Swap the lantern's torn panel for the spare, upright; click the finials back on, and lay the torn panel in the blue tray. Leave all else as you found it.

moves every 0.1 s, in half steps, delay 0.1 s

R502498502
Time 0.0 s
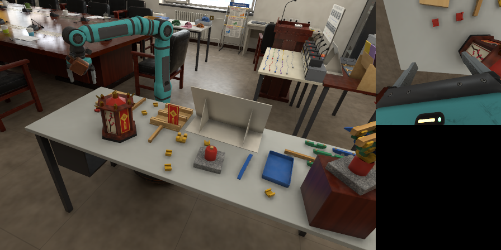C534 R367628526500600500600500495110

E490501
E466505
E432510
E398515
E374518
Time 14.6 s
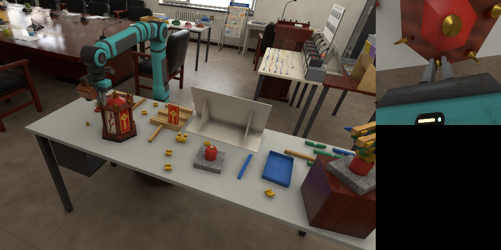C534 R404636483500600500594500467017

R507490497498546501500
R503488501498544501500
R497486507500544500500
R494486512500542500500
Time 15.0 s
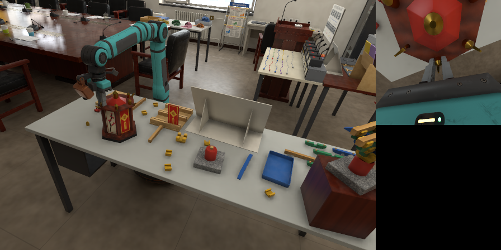C534 R405635482499600500582500442017

R493490511500530500500
hold
R500496503
hold
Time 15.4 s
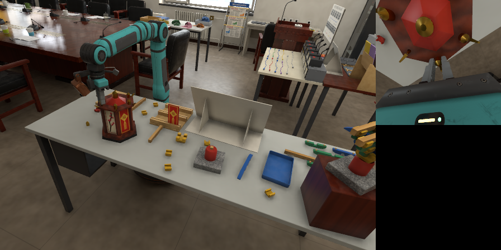C534 R403634484500600500569500427017

hold
R500478503500498500500
R493462504500494500500
R469464512500486500500
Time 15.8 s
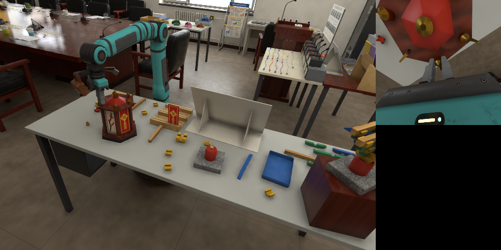C534 R403633484500600500569500427017

R442486519500478500500
R415516528500470500500
R401538531500464500500
R396560532500460500500
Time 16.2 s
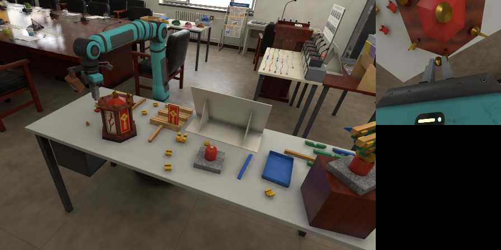C534 R395630486500600500577500436017

R403574530500458500500
R419592526500458500500
R437604522499458503500
R454614515499458503500
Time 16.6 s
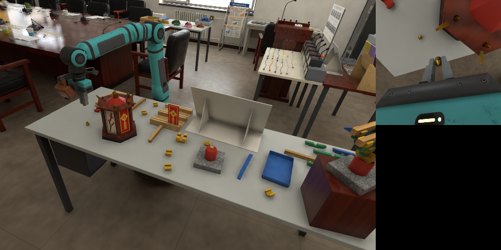C534 R377643491501600500590499457017

R466620512499460503500
R479624507500460500500
R487624505500462500500
R495608505498470500500
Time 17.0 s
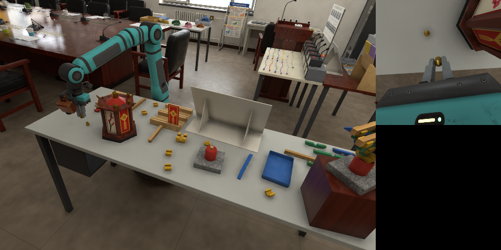C534 R370664493500600500598500481017

R499590504498482500500
R502562504
R502540502
hold
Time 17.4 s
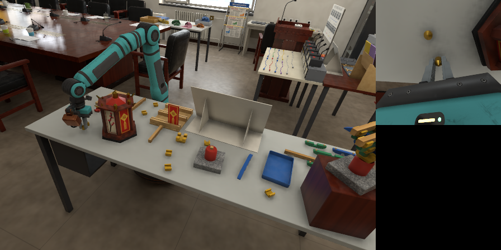C534 R369682494501600500600499495017

hold
R502498502
hold
hold
R502498502500498500515
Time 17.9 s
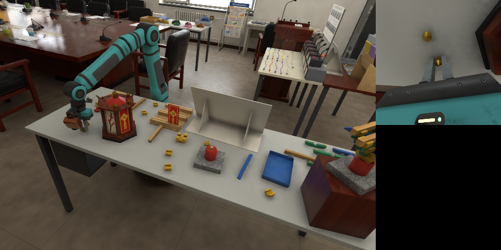C534 R369684494501600500600499495017

hold
hold
hold
R502482500
R502456500500502502500
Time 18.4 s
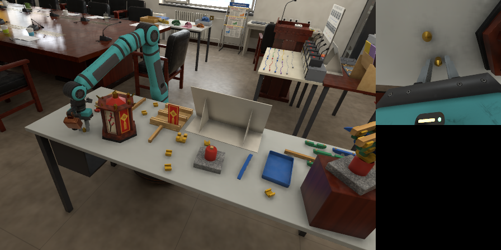C534 R369684494501600500600499495032

R502420500
R502390502500504500500
R506370502500506500500
R510362499500508500500
